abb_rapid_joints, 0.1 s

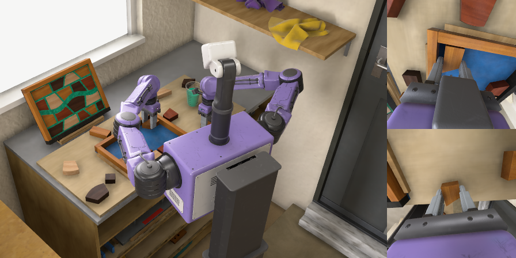R joints 102 62 65 112 -64 -88 -128, 464 -271 40, 0 1 -100, 36 -93 -1, 39. L joints 87 -7 79 41 -54 -98 3, 595 -47 45, 0 0 -100, -97 -26 0, 41. Torso joints 754. Base. Camera -858 768 1457, 61 -45 -65, -55 -83 5
T_ROB_R: MoveAbsJ [102.0,62.5,64.5,111.5,-64.0,-88.1,-127.5], vmax, fine, tool0;
T_ROB_R: g_MoveTo 38.6;
T_ROB_L: MoveAbsJ [87.4,-7.2,79.4,41.4,-54.2,-97.7,3.0], vmax, fine, tool0;
T_ROB_L: g_MoveTo 41.3;
Set_torso [753.9];
Set_base [0.0,0.0,0.0];

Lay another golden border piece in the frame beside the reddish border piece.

T_ROB_R: MoveAbsJ [102.3,62.6,64.6,111.5,-63.7,-88.4,-127.5], vmax, fine, tool0;
T_ROB_R: g_MoveTo 35.8;
T_ROB_L: MoveAbsJ [87.7,-7.1,79.1,42.2,-54.6,-97.4,3.6], vmax, fine, tool0;
